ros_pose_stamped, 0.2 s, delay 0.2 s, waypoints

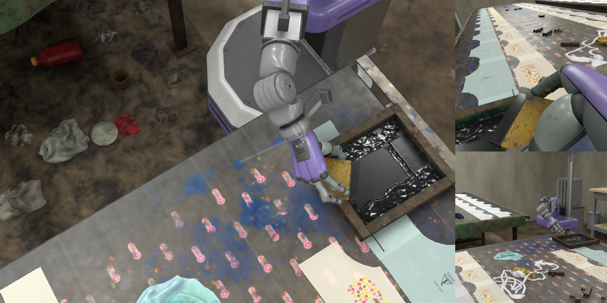R 352 591 98, -53 45 -71, 60 80 6, 77, tips 16 -1 122, 24 84 123, 6 99 122, -8 31 77, -18 32 69. Camera 770 835 1217, -21 -34 -92, -84 54 -1
pose: {position: {x: 0.3525, y: 0.5911, z: 0.0979}, orientation: {x: -0.285, y: -0.881, z: -0.145, w: 0.350}}
gripper: {position: 0.0771}
thumb: {thumb_x: 0.0158, thumb_y: -0.0009, thumb_z: 0.1223}
index: {index_x: 0.0236, index_y: 0.0838, index_z: 0.1231}
middle: {middle_x: 0.0058, middle_y: 0.0987, middle_z: 0.1225}
ring: {ring_x: -0.0084, ring_y: 0.0309, ring_z: 0.0771}
little: {little_x: -0.0183, little_y: 0.0320, little_z: 0.0691}

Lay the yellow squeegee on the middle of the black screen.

pose: {position: {x: 0.2605, y: 0.6030, z: 0.0634}, orientation: {x: -0.258, y: -0.889, z: -0.134, w: 0.354}}
gripper: {position: 0.0726}
thumb: {thumb_x: 0.0160, thumb_y: 0.0017, thumb_z: 0.1223}
index: {index_x: 0.0235, index_y: 0.0825, index_z: 0.1229}
middle: {middle_x: 0.0061, middle_y: 0.0941, middle_z: 0.1229}
ring: {ring_x: -0.0085, ring_y: 0.0308, ring_z: 0.0770}
little: {little_x: -0.0178, little_y: 0.0319, little_z: 0.0692}
